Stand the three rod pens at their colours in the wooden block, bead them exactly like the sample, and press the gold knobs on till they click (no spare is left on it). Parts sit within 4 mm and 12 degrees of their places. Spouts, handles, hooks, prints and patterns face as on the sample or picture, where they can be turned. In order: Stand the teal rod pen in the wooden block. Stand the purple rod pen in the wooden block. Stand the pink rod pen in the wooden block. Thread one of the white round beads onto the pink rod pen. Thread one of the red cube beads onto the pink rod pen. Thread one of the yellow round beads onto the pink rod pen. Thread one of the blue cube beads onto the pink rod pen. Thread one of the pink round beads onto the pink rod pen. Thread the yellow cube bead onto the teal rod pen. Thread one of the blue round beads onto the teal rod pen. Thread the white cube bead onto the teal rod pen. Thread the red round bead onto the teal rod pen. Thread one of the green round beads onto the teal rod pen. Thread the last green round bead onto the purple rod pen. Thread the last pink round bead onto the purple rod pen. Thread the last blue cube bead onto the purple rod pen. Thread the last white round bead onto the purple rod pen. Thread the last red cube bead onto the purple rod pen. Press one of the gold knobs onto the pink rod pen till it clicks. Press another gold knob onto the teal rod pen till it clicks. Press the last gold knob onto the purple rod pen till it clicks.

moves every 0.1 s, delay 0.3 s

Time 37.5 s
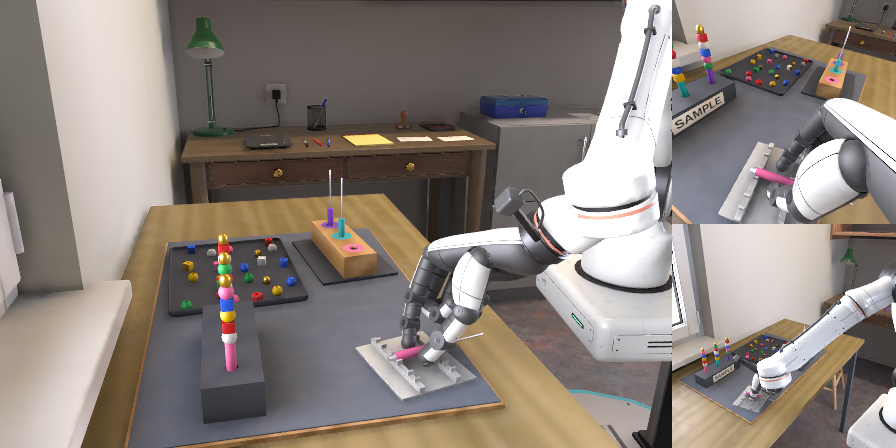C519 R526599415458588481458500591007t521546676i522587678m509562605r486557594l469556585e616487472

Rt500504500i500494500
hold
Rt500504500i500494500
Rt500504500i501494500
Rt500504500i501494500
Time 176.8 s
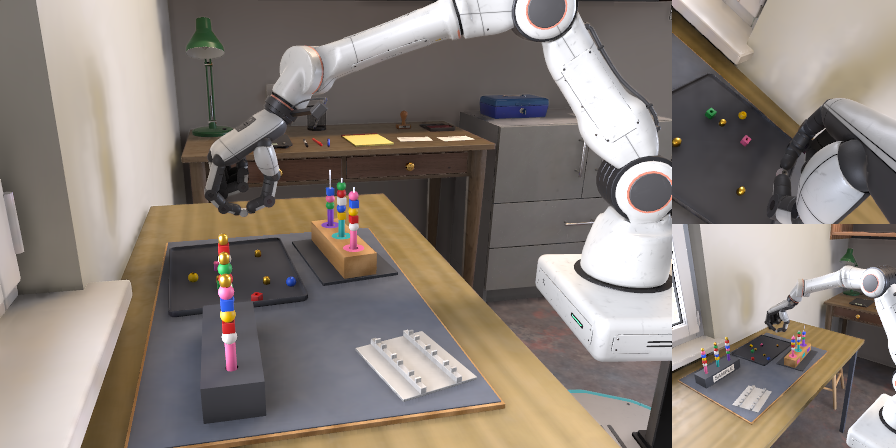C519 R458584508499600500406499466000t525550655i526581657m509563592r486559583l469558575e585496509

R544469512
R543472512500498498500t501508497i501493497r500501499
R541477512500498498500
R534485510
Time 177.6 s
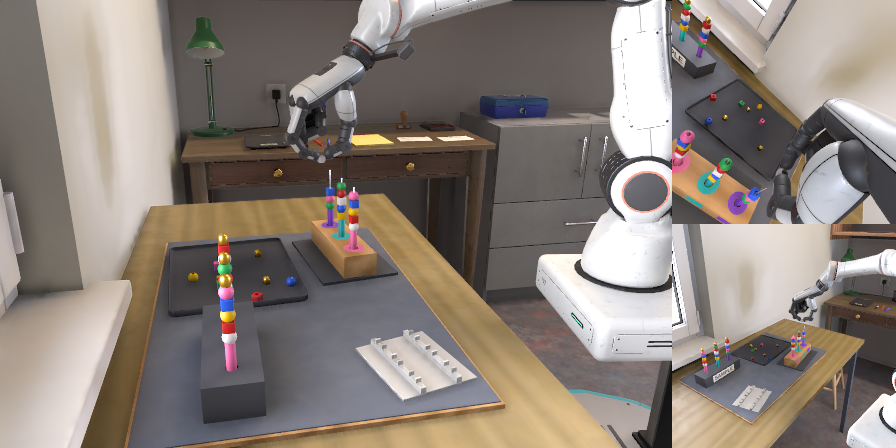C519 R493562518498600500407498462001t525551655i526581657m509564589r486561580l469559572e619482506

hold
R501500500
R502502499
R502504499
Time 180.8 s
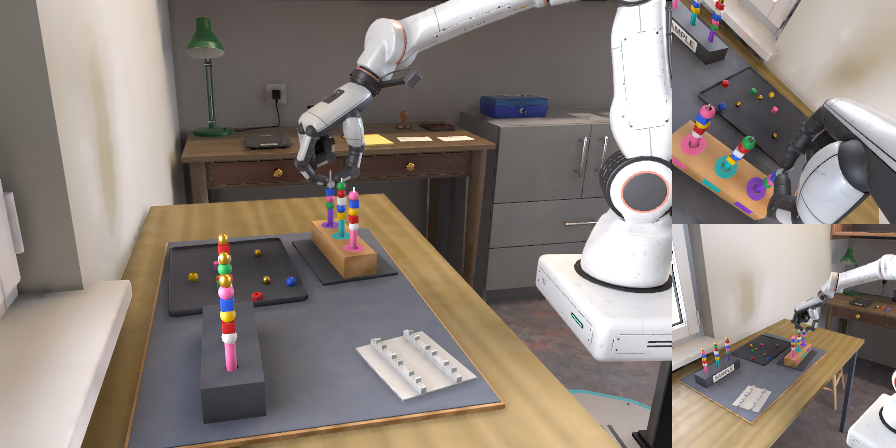C519 R496575518500600500408500462001t524550655i526582657m509564589r486561580l469559572e620482506

R501489500m500497511r500498505l501497507
R500480499t500499500i500502500m500498511r500497509l501498504
R497475492500503500500m500500503l501498508
R493475482500506499500m499500503r500499507
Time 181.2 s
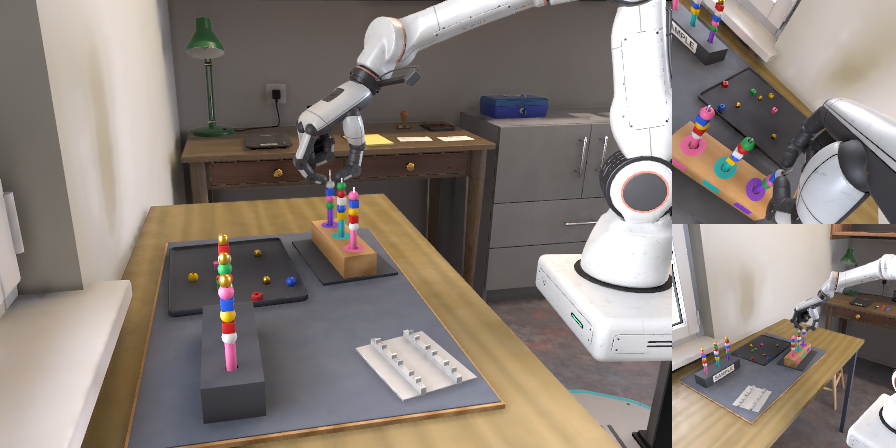C519 R496574517500600500408500462006t524547655i525586657m509563593r486560583l469558574e620482506

R487484469500511498500m499500503r500500503l501499505
R482498460500515498500m500499505r500500503
R480509457500516499500m500500503l500500501
R481515458500516499500m500501502l500500501
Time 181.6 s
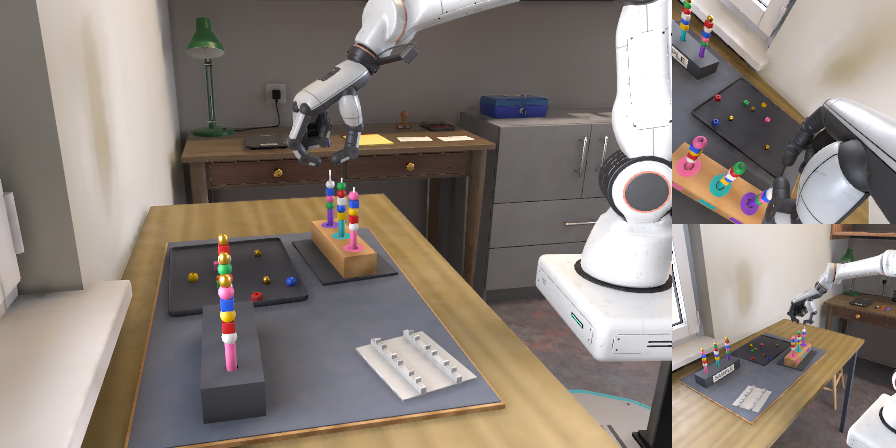C519 R493564512501600500405501468007t524546655i525587657m509562601r486557592l470556583e622481505

R482522460500516499500
R483528461500517499500
R483531460500517499500
R482531460500517500500
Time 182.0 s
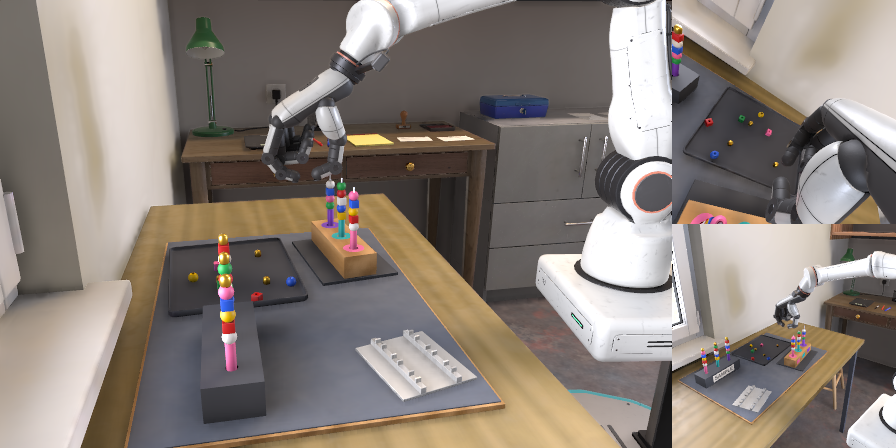C519 R485568494504600499400504492006t524547655i525587657m509561605r486557594l470555584e617482502

R482532461500517500500
R483532462500517499500
R484529464500516499500
R486526467500515499500
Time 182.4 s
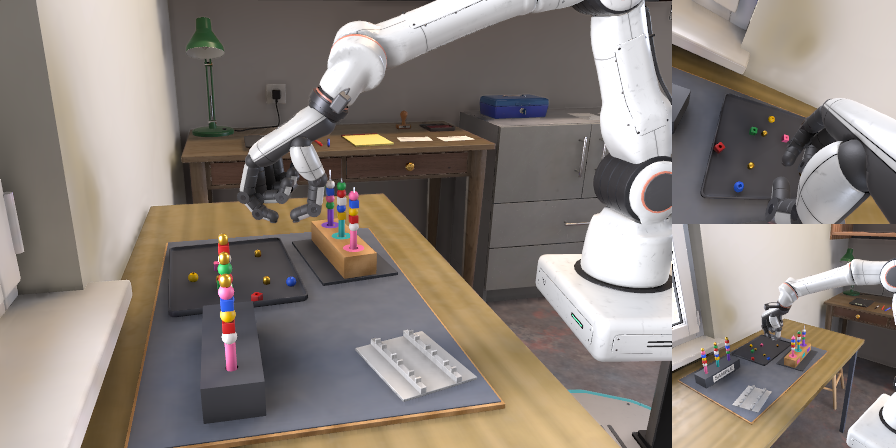C519 R477582476506600498402507518007t524547655i525587657m509562605r486557594l470555584e606485497

R490519476500511500500
R493513484500508500500
R497506492
R499502498
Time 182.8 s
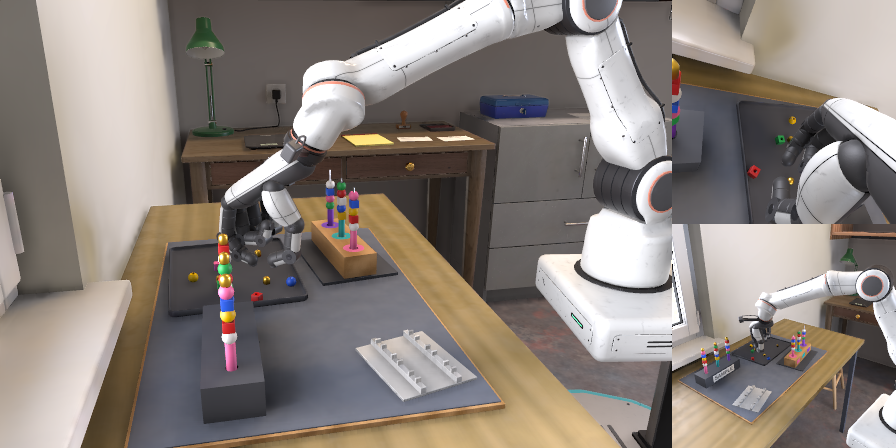C519 R470594461508600497409509541007t524547655i525587657m509562605r486557594l470555584e591493487

hold
hold
hold
hold
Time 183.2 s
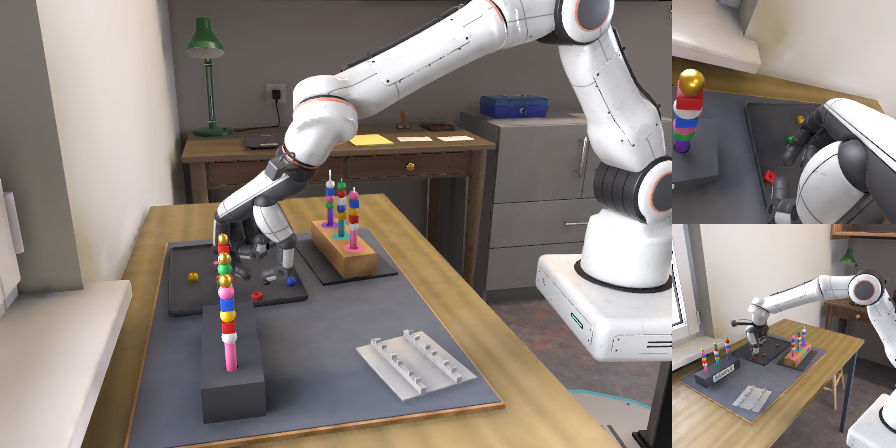C519 R469597458508600497411509545007t524547655i525587657m509562605r486557594l470555584e587496484

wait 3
R501503499
R500507497
R500510497
R500510498
R501510500
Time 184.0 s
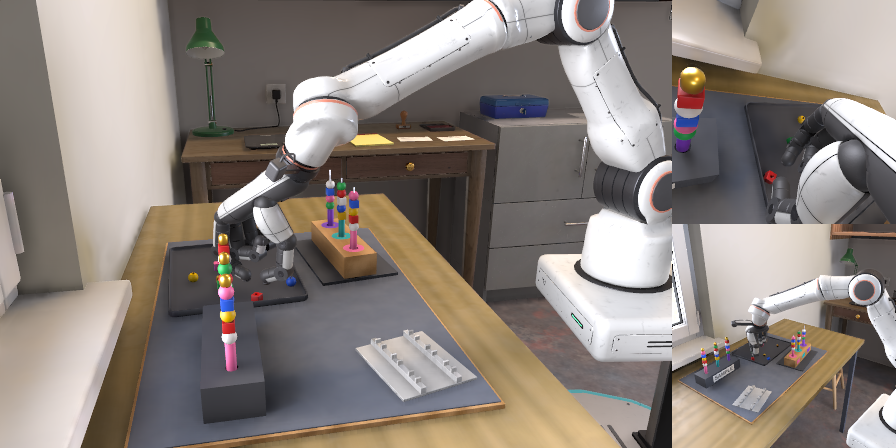C519 R469598457508600496411509545007t524547655i525587657m509562605r486557594l470555584e587496484

R501507501
R500504501
R500501501
R501500501
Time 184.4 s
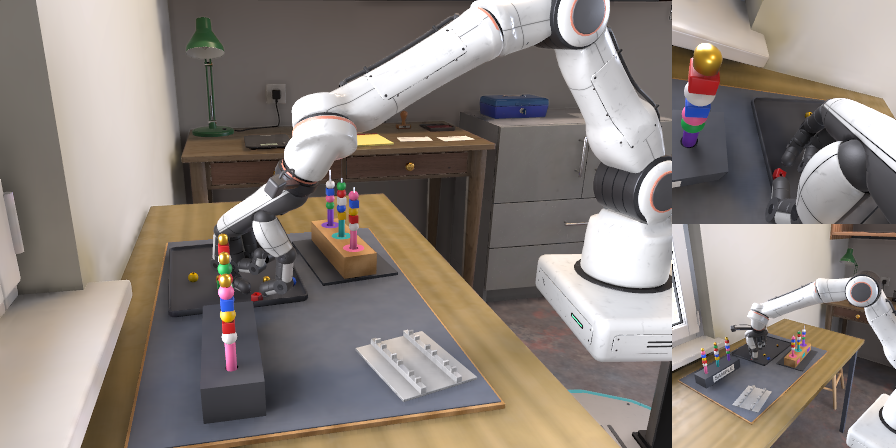C519 R468603456508600497411509545007t524547655i525587657m509562605r486557594l470555584e585498483

hold
hold
hold
Rt500505500i500494500
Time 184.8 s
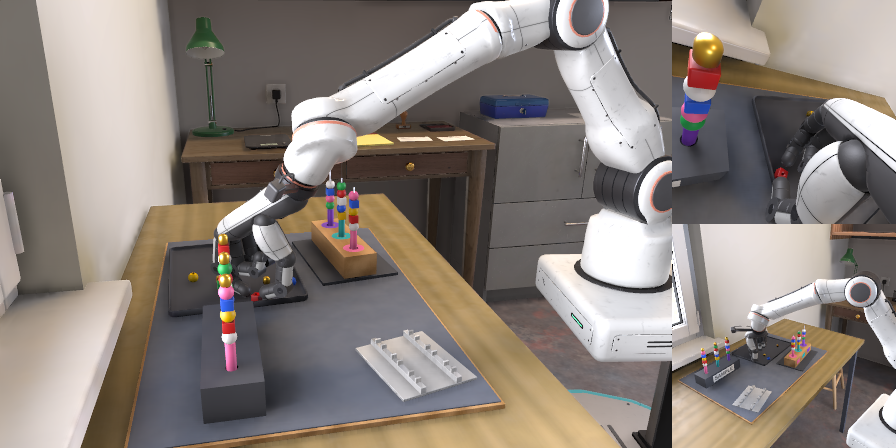C519 R468604456508600496411509545007t524547655i525587657m509562605r486557594l470555584e584498483

hold
Ri501494500
Rt500503499i501494499
Rt500503499i500497499
Rt500500498i500498498r500500499
Rt501502498i501496497m500500497r500500497l501501497
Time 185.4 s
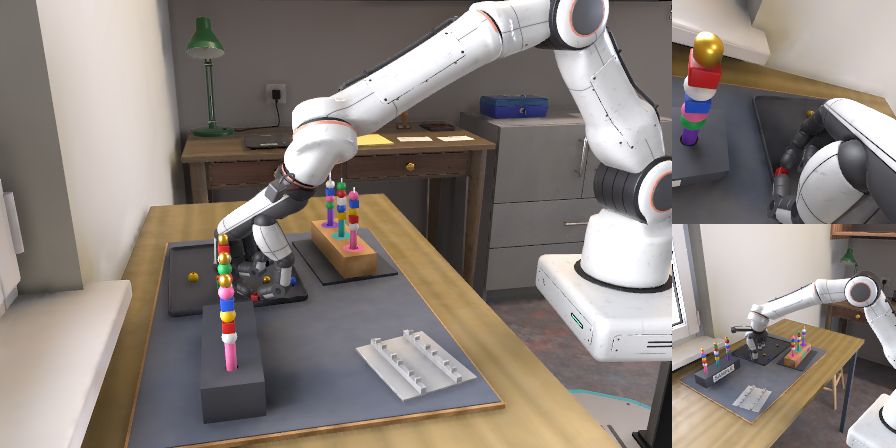C519 R468604456508600496411509545000t524551655i525582657m509562605r486557594l470555584e585498483

Rm500499495r500500496l501501496
R501494501t501505498i501495498m500500495r500500496
R501484500i501494498m500500495r500500496l501501496
R503476505499498500500t501506498m500500496r500500496
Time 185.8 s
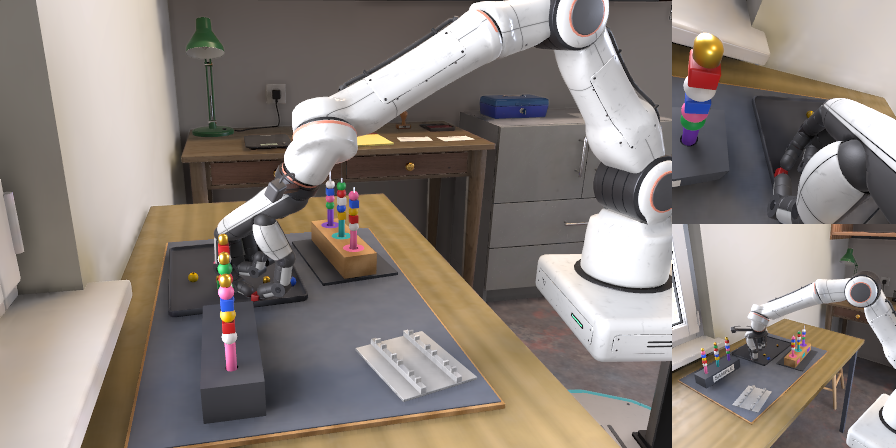C519 R468604456508600496411509545000t524551654i526581656m509562605r486557593l470555584e585498483

R507473515499495500500t501507497i501494497m500500496r500500496l500501497
R511473526500492501500i501493497m500500496r500501496l500501497
R516471535500488501500m500500496r500501496l500501497
R518471540500486500500m500500496r499501496l500501497
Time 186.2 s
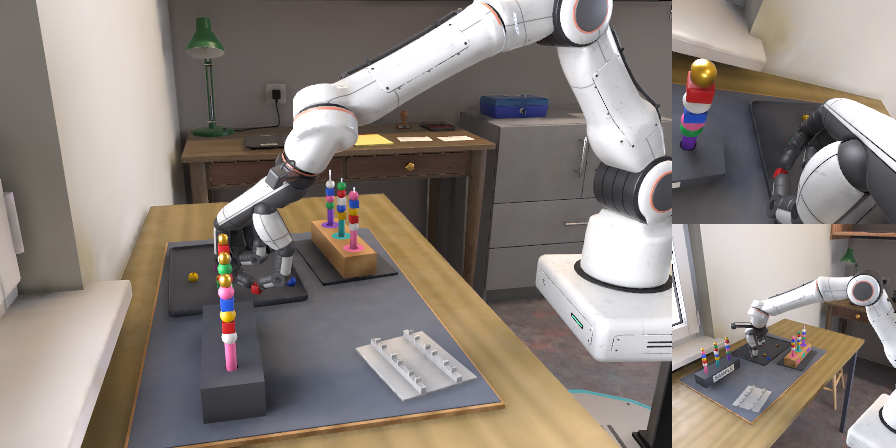C519 R469598457508600496411509544000t525551654i526580657m509562598r486557587l470557579e587496484

R519471543500485500500m500501496r499501497l500501497
R519472542500485501500
R519471542500485501500m500502498r500502498l500501498
R519471542500486500500
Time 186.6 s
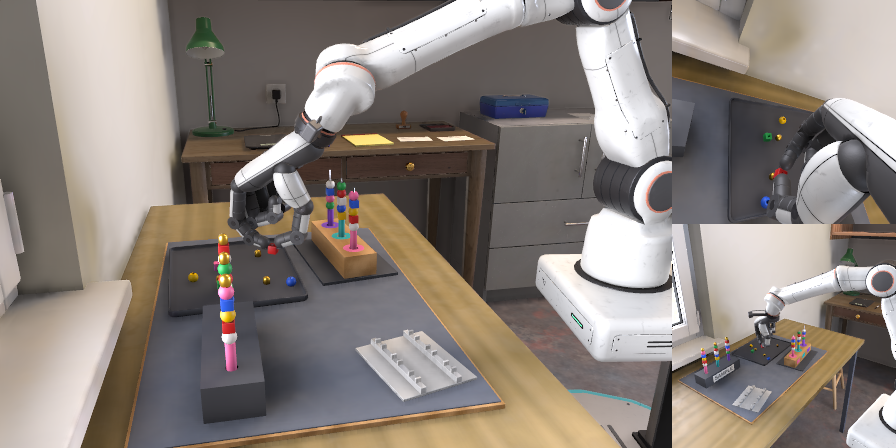C519 R475586471507600498404508528000t525551654i526580657m509562593r486558583l470558575e599488493

R519474542500486500500
R520476543500485500500m500500499r499502499
R521478546500484500500
R520481543500486500500
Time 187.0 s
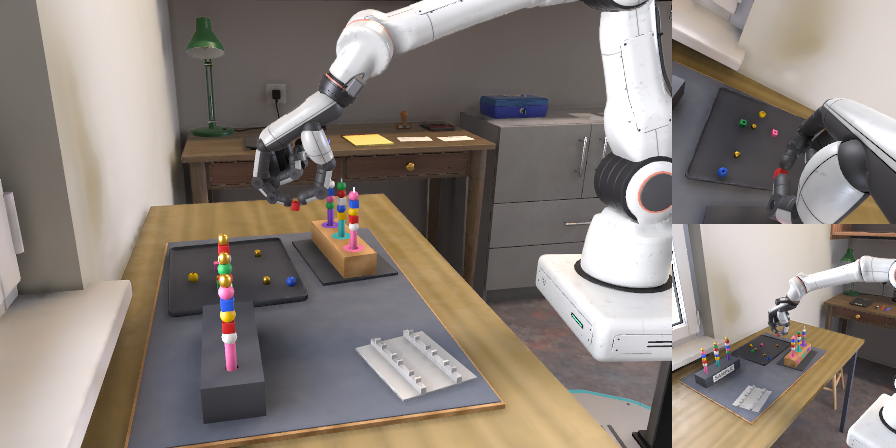C519 R483574489506600499400506506000t525551654i526580657m509564590r486560580l469559572e612483500

R518485541501487500500
R515490532501489500500
R510494522500493499500
R506497513500496499500
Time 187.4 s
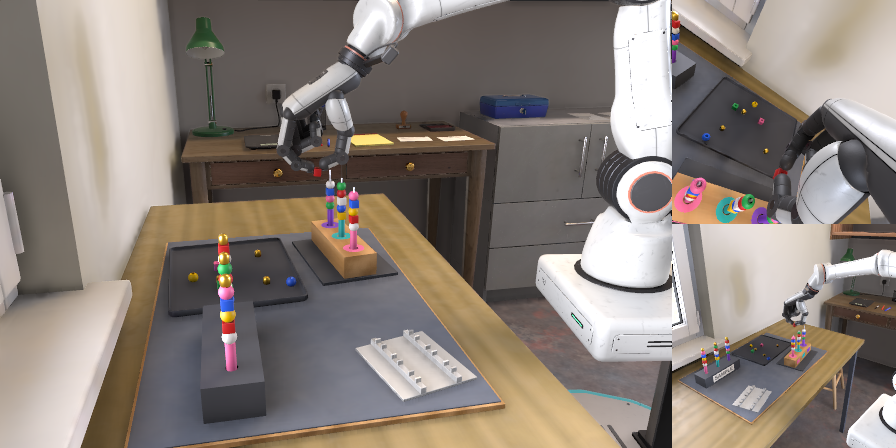C519 R491564508504600500401504484000t525551654i526580657m509564589r485561579l469560572e621481504

hold
hold
hold
hold
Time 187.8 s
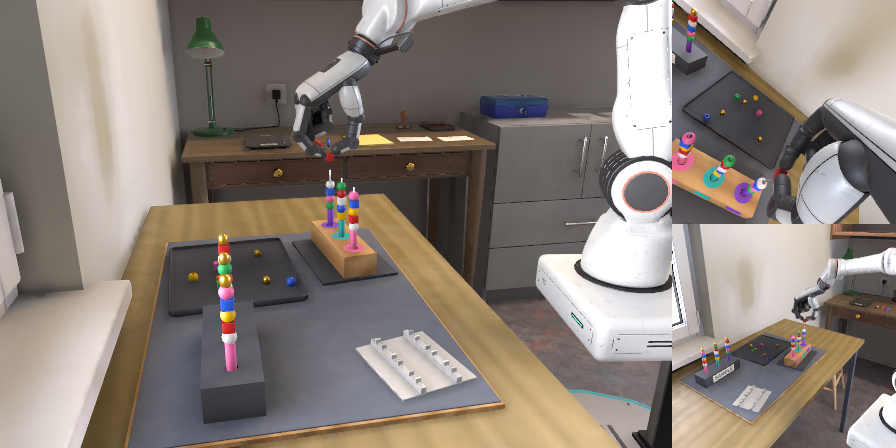C519 R496561519503600501404503472000t525551654i526580657m509564589r485561579l469560572e622481505

hold
R501500500
hold
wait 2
R501504498
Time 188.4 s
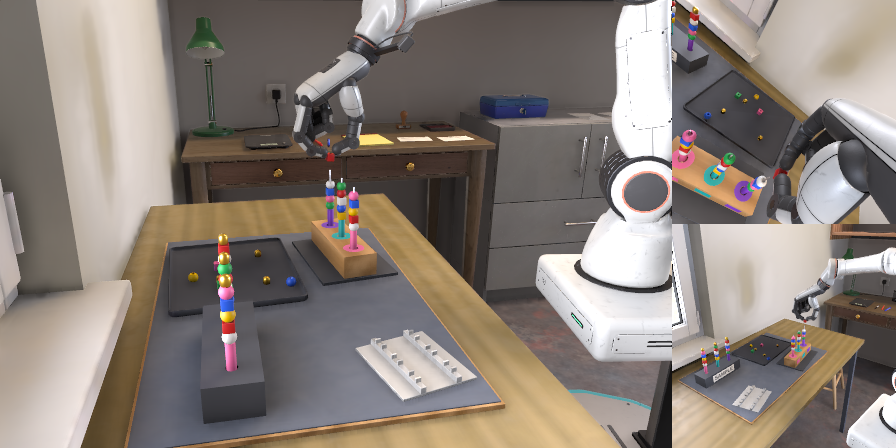C519 R496562519504600501404504472000t525551654i526580657m509564589r485561579l469560572e622481505

R501508496
R501508497
R501505498
R501505499
R501506500
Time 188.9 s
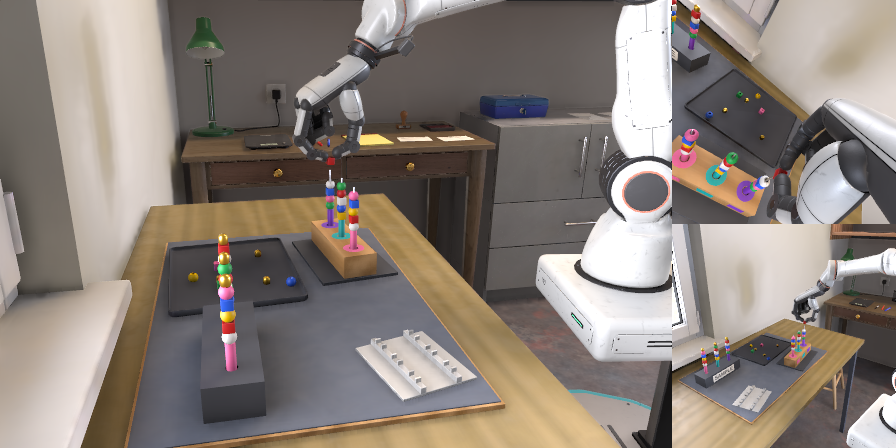C519 R496564518504600501404504472000t525551654i526580657m509564589r485561579l469560572e622481505

R501508500
R501509500
R500509500
R500508500
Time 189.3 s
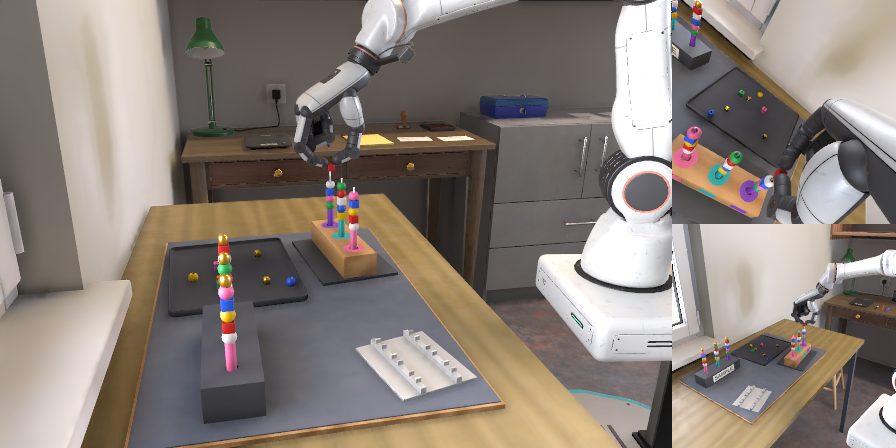C519 R496566518504600501404504472000t525551654i526580657m509564589r485561579l469560572e622481505

R501505500
hold
hold
hold
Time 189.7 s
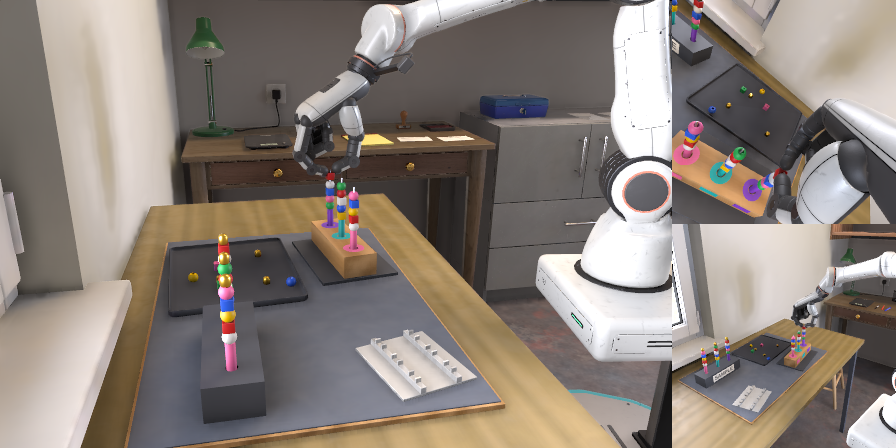C519 R496571517504600501404504472000t525551654i526580657m509564589r485561579l469560572e620482505

Rt501504499i501496498
R501500500t500500499i500499500
Rt500499500i500501500
R501499500t500498500i500502500
R500498500t500497500i500503500
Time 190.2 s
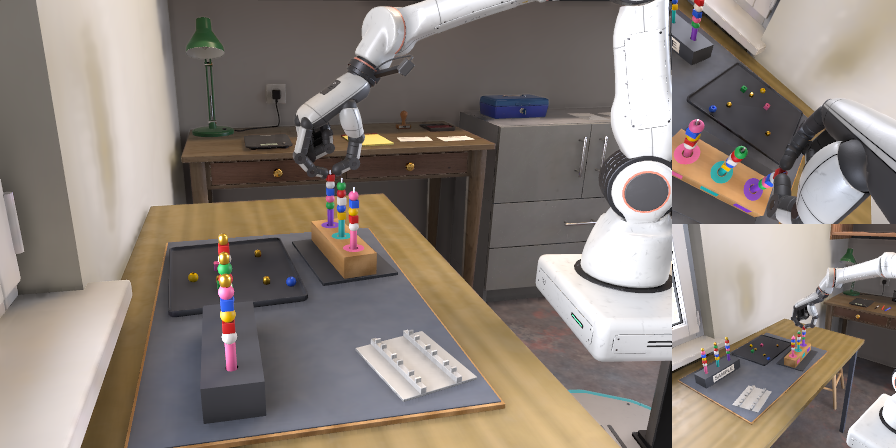C519 R496571517504600501404504472000t525551655i526580657m509564589r485561579l469560572e621481505

R500496500t500496500i499504500m500500501r500500501l500500501
R501489500i499505499m500499507r500500504l500499502
R500483498t500499500m500497510r501496508l501497507
R493486488m500498511r500498505l502495507
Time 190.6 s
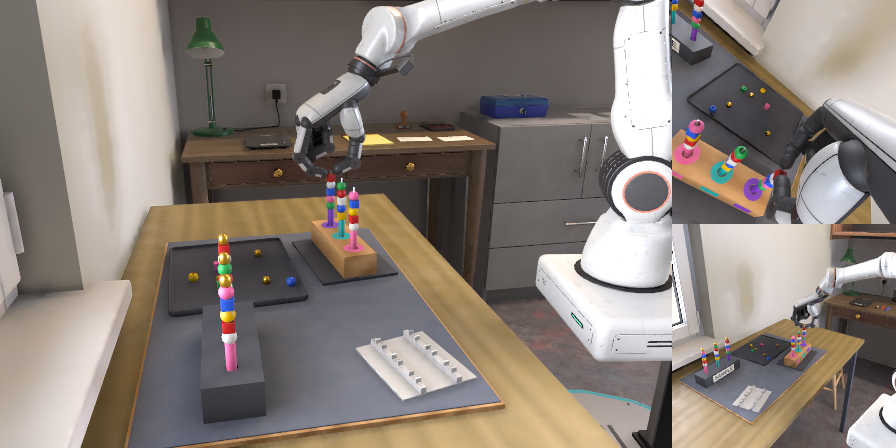C519 R496571517504600501404504472004t525548654i526582657m509564589r485561579l469560572e621481505

R485493475m500500508r500497508l501498507
R479502465500499500500m500500503r500499507
R476508460500499501500m500500503l500501504
R476516460499499502500m500500503r500500503
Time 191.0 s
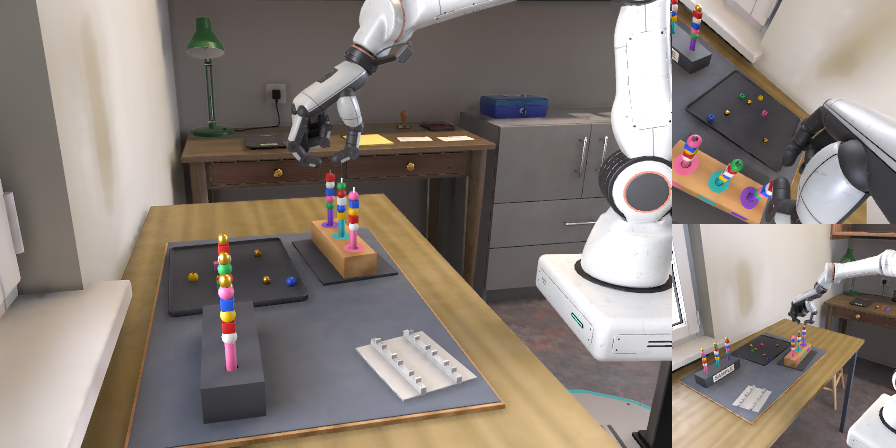C519 R493565514504600501404504472006t524546654i525587656m509561600r486558586l470555579e621481505

R477522462499499502500
R479529466499499502500l501499501
R482533470499499503500
R484536472
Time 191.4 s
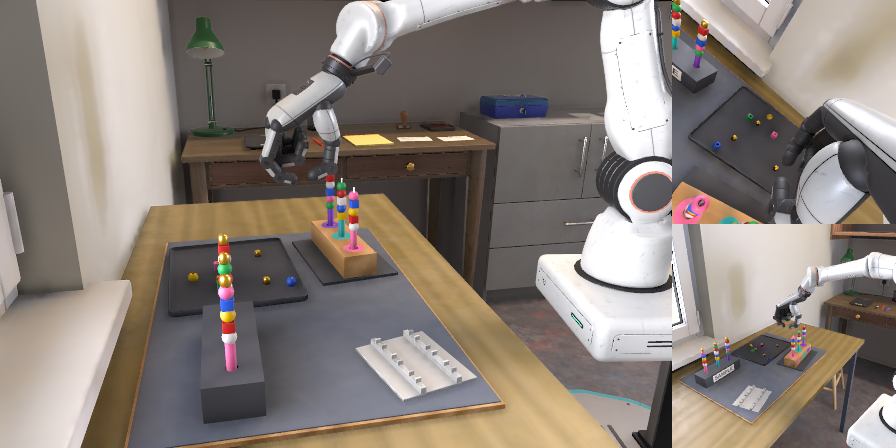C519 R483570497504600501405504470006t524546654i525587656m509561604r486557593l469556583e613483504

R484536473499499502500
R485533476499499502500
R488529479
R492521485499500502500
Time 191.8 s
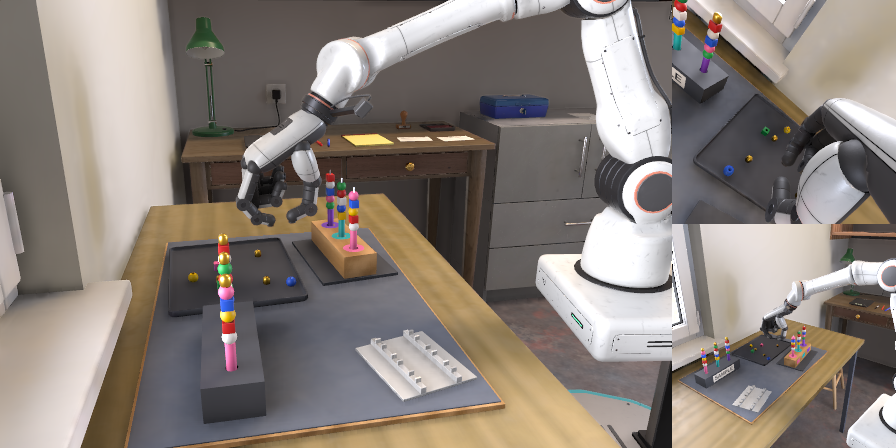C519 R475585483502600501405503469006t524546654i525587656m509561605r486557594l470555584e602486501

R495513492
R498505497
hold
hold
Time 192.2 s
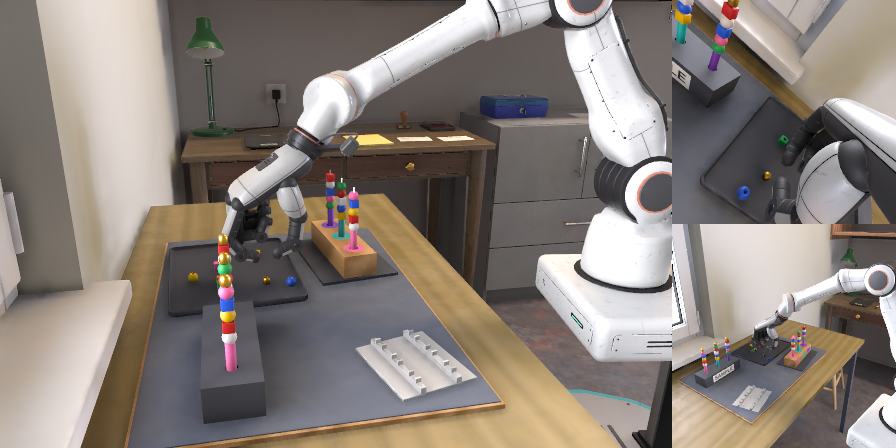C519 R469597475501600500405501468006t525546654i525587656m509562605r486557594l470555584e593491499

hold
hold
hold
hold
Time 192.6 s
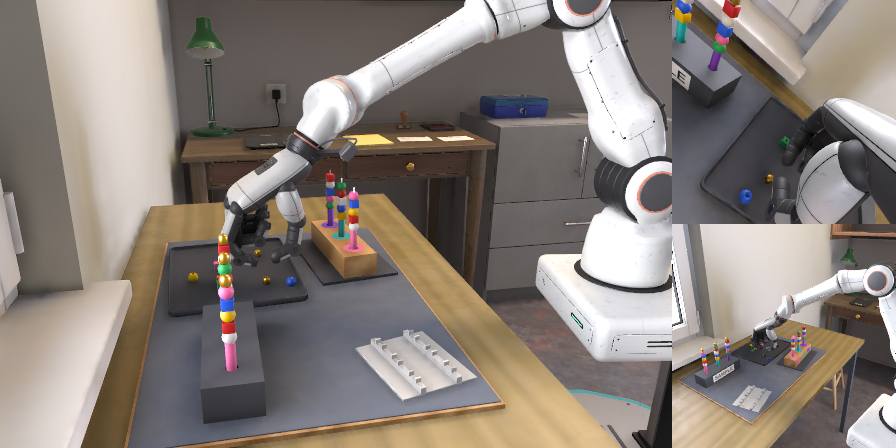C519 R469598474500600500405500468006t525546654i525587656m509562605r486557594l470555584e592491498

hold
R501503499
R502507498
R502511497
R502511498
R501510500
R500506501
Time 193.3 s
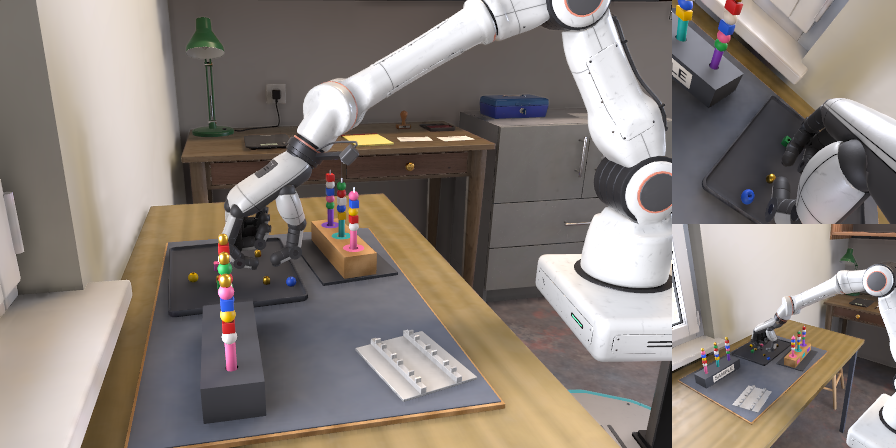C519 R469599474501600500405500468006t525546654i525587656m509562605r486557594l470555584e592491498

R501504501
hold
R501500500
hold
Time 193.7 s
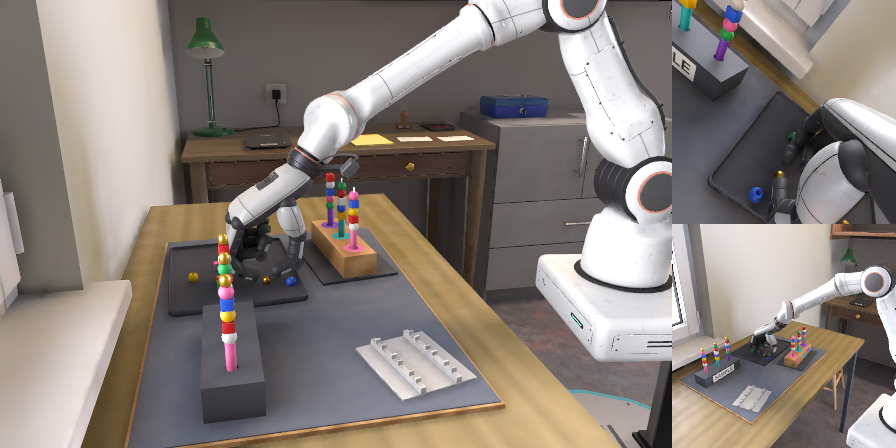C519 R469604473501600500405501468006t525546654i525587656m509561605r486557594l470555584e590492498

hold
hold
Rt500505500i500495500
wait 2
Rt500503500i501495500
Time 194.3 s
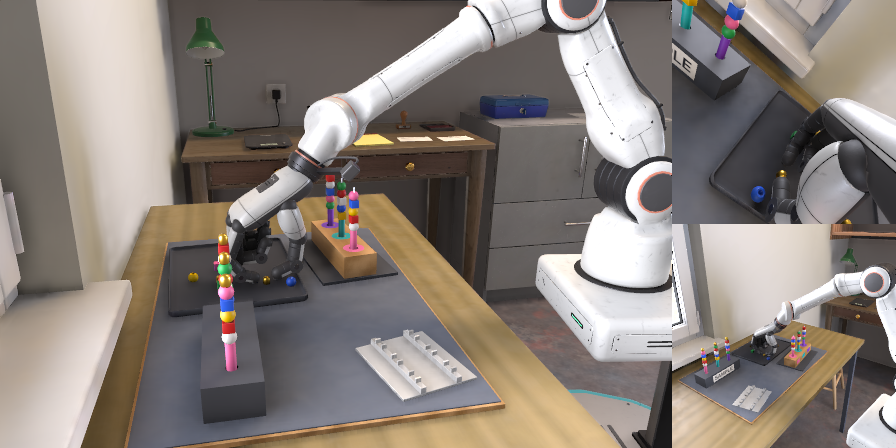C519 R469605473500600500405500468006t525546654i525587656m509561605r486557594l470555584e590492498

hold
Rt500502500i501495500
Rt500499500i500498500
Rt500501499i500498499
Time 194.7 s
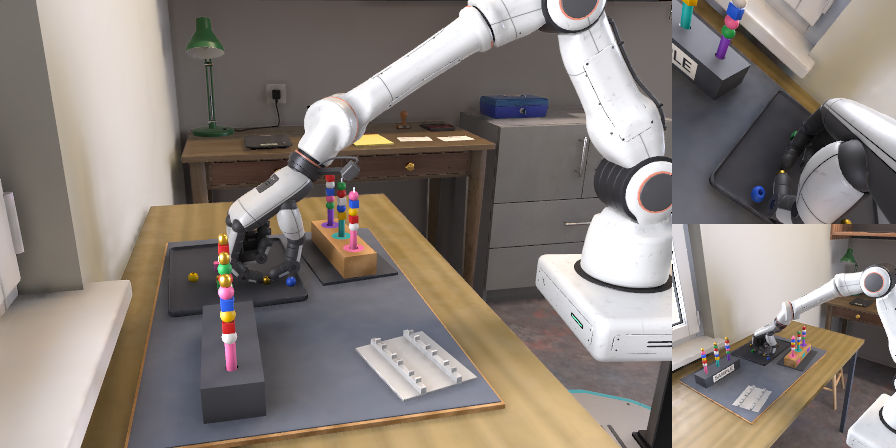C519 R469605473500600500405500468000t525552654i526581657m509561605r486557594l470555584e590492498

Rt500503498i500497498m500500497r500501496l500501497
Rt501506497i501495497m500500495r500500496l501501496
R501493501r500500496
R501484501t501506498m500500495r500500496l501501496
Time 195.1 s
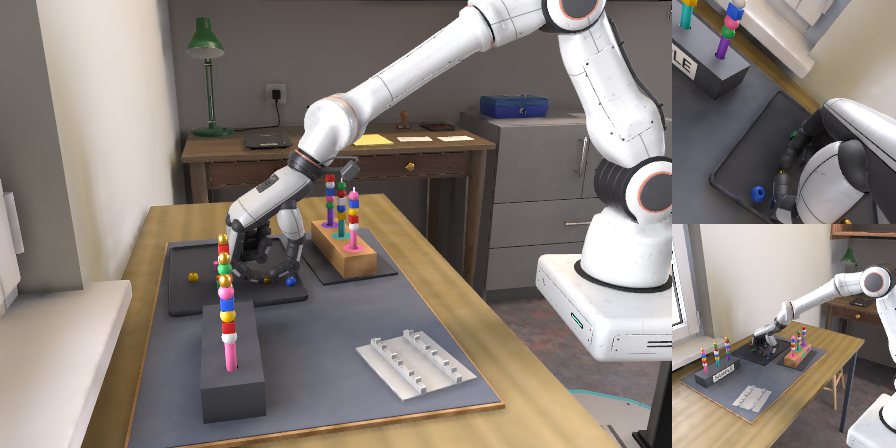C519 R469605473500600500405500468000t524552654i526579657m509562605r486557594l470555584e590492498

R504473502i501495498m500500496r500500496
R509467504500499500500m500500496r500501496l501501497
R516461507t501506497m500500496r500501496l500501497
R522457509500498500500m500500496r500501496l500501497
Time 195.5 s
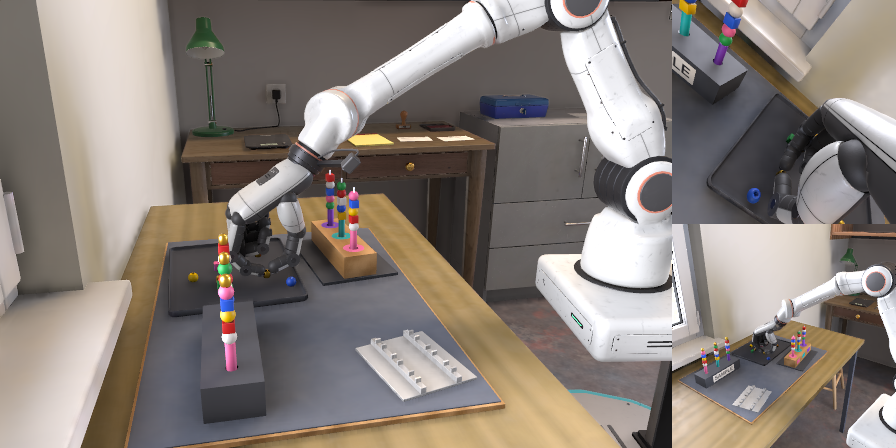C519 R470600473500600500405500468000t524552654i527578656m509562599r486557588l470557579e591492498

R526454510m500500496r499501496l500501497
R529453512500498499500m500501496r499501497l500501497
R533458514500498499500
R539464516500497499500m500502498r500502498
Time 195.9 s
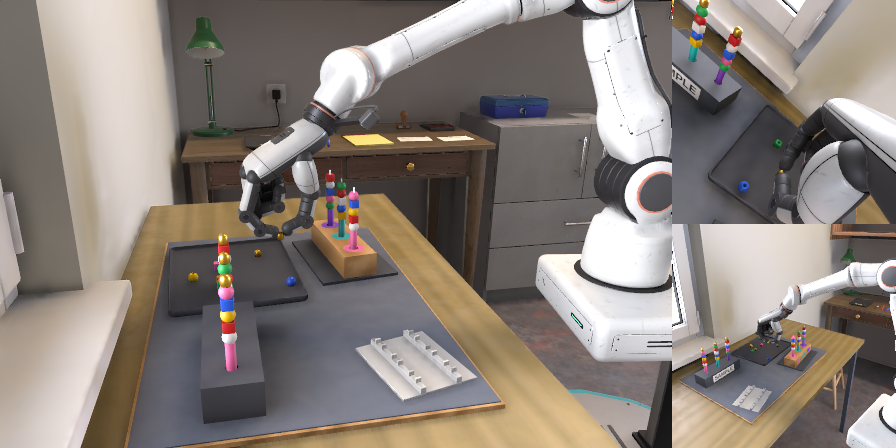C519 R477583476499600500406499466000t524552655i527578657m509562593r486558583l470558575e602486499

R542473517
R542483518500498498500
R536492515
R525498510500499498500
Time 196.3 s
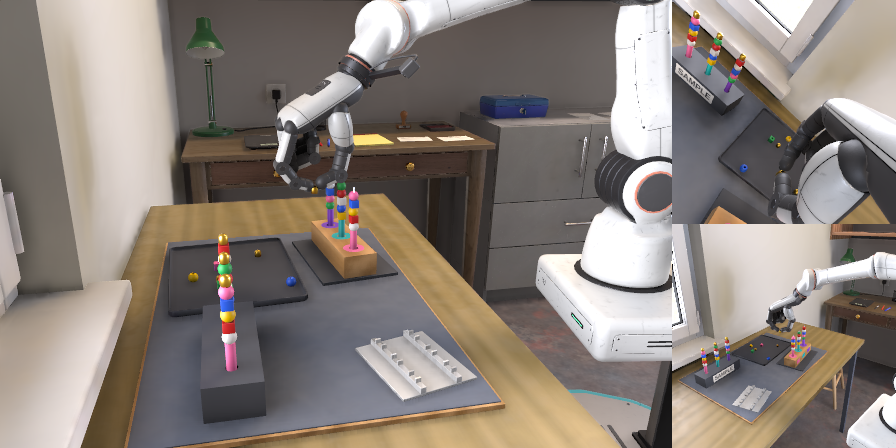C519 R492566483498600500407498463000t524552655i527578657m509563590r486560580l469559573e620481501

R515500506
hold
hold
hold
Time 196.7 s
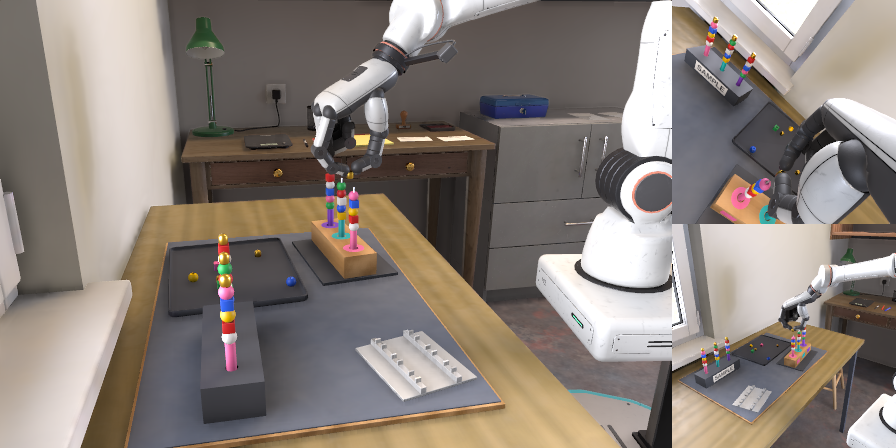C519 R505563488499600499408499462000t524552655i527578657m509564589r486560580l469559572e635480501

hold
Rt502507497i501494497r499501499
R501501500
R501503499t502508496i501493496m500500499
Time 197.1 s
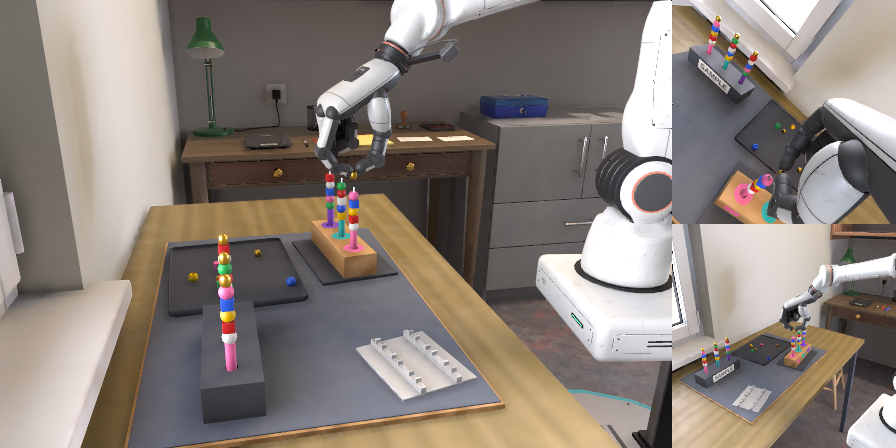C519 R506563488500600500408500462000t524552655i527578657m509564589r486560580l469559572e636480501

R501505498
R501505498
R501504499
R501504500
R501504501
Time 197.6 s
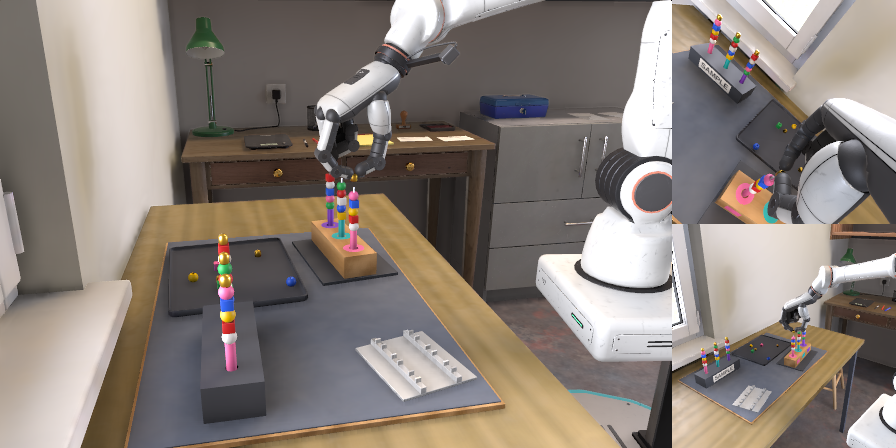C519 R506564488500600500408500462000t524552655i527578657m509564589r485561580l469559572e636480501

R501504501
R500503500
R500503500
R500503500
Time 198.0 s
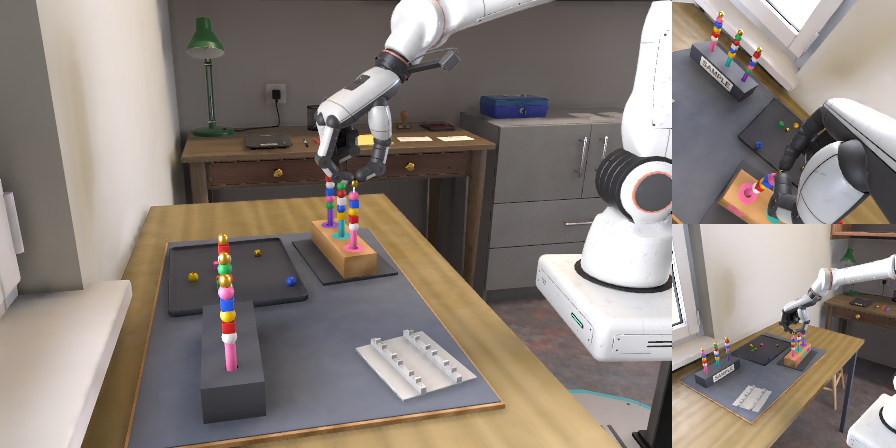C519 R506566487500600500408500462000t524552655i527578657m509564589r485561580l469559572e636480501

R501504501
R501503501
R501503501
hold
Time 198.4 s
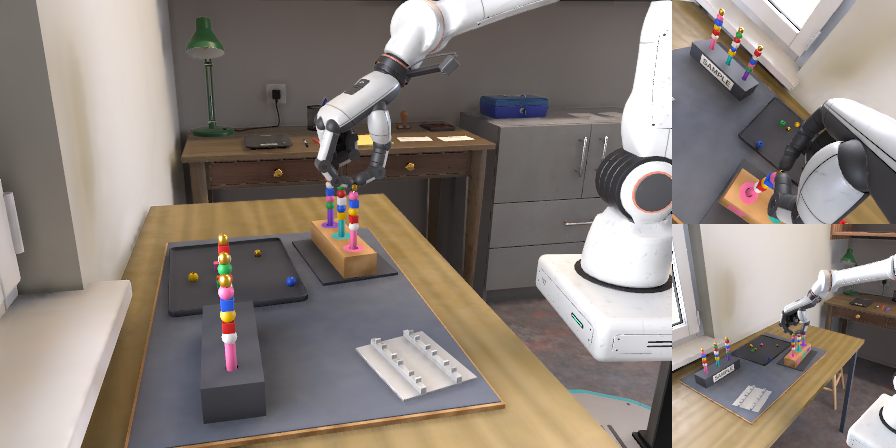C519 R506568487500600500408500462000t524552655i527578657m509564589r485561580l469559572e635480501

R501503500
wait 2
R500501501t501506498i500495498
R500499501t500502499i500498499
Rt500499500i500501500
R501498500t500498500
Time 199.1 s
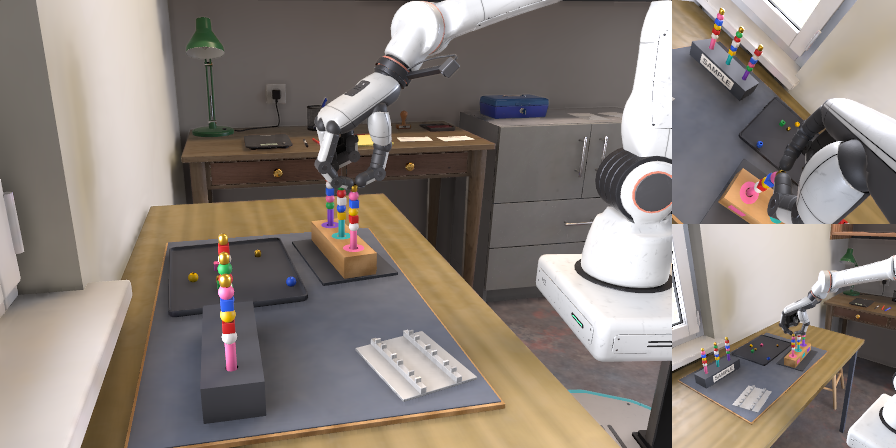C519 R506568487500600500408500462000t524552654i527578656m509564589r485561580l469559572e635480501

Rt500497500i500503500
R501496500t500495500i499507500m500499504r500499502l500499502
R501492501i499507500m500498509r500499505l501496504
R498488502m500498512r500498505l501497508
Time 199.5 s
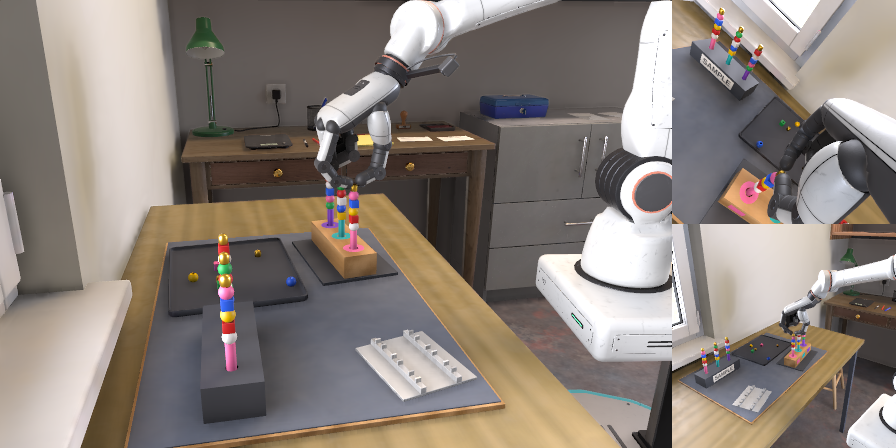C519 R506568487500600500408500462000t524551654i526579656m509564589r485561580l469559572e635480501

R486489506m500499510r500498509l501499505
R474494510m499500507l501500503
R464502514500501500500r500499507l501500502
R459510517500502500500m500500503r500500503l501500502
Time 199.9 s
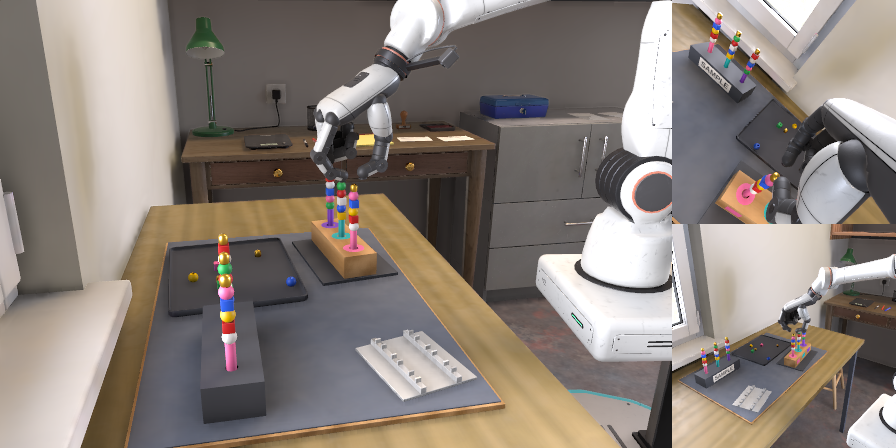C519 R505564488500600500408500462006t524547654i525586656m509561599r485559585l469555578e635480501

R458518517r500500503l500500502
R461524515500502501500l500500503
R465531514
R469535513501502502500l501500502
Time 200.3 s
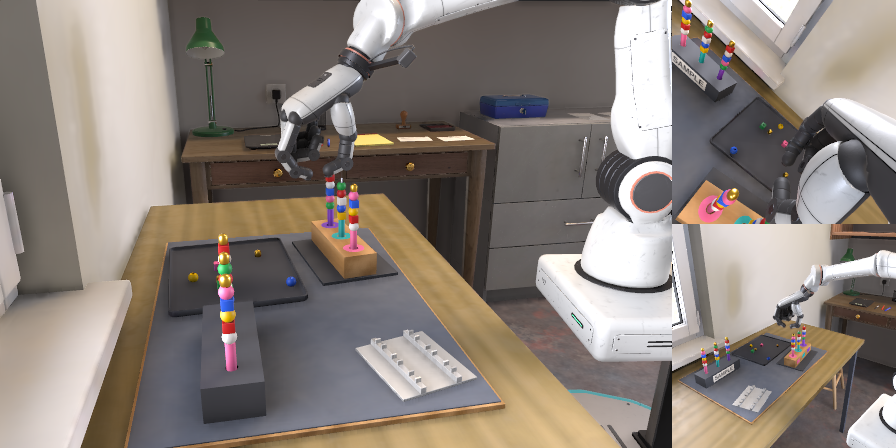C519 R489566494501600500407501463007t524546654i525587657m509561604r486558592l470556581e620481503

R472538512500502502500
R473538511500502502500
R476534510
R480528508500502502500
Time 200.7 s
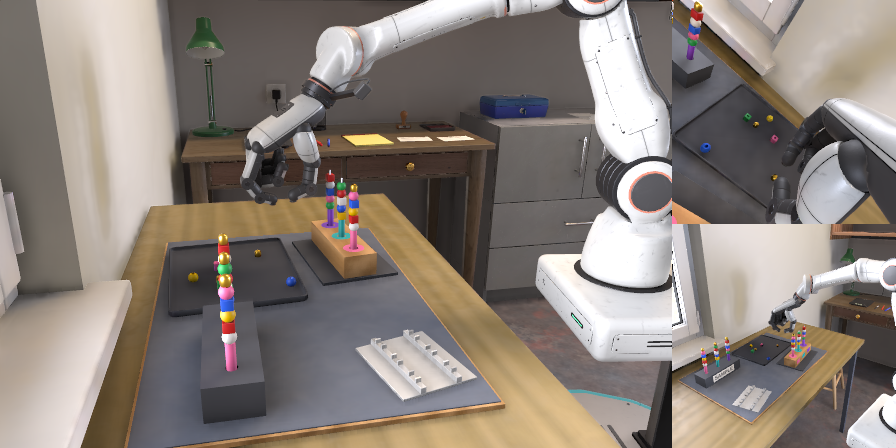C519 R473581500502600500406502465006t524546654i525587657m509561605r486558594l469556584e602486505

R486520506
R491513504
R497506502
hold
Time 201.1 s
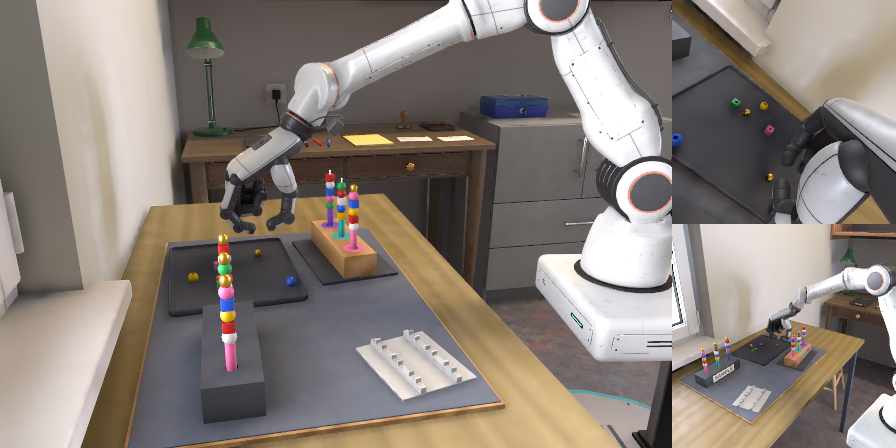C519 R463595504501600500405501467006t524546654i525587657m509561605r486558594l470556584e589493508

hold
hold
hold
hold
